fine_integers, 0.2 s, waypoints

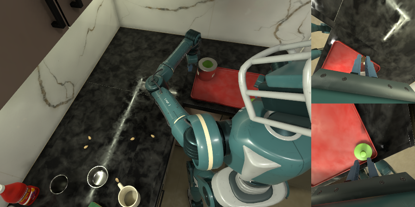R 316 -195 91, 0 0 -100, -65 -76 0, 24. L 554 117 121, 0 -1 -100, 100 -6 0, 13. Base. Camera -166 356 927, 54 -2 -84, -14 -99 -7
31624,-19472,9096,-29425,10959,-48,2374,55384,11749,12071,22831,21453,-125,1258,0,0,0

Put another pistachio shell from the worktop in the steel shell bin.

31627,-19484,9091,-29416,10957,-40,2374,56807,5781,12771,22795,21404,-94,1134,-4,1,0
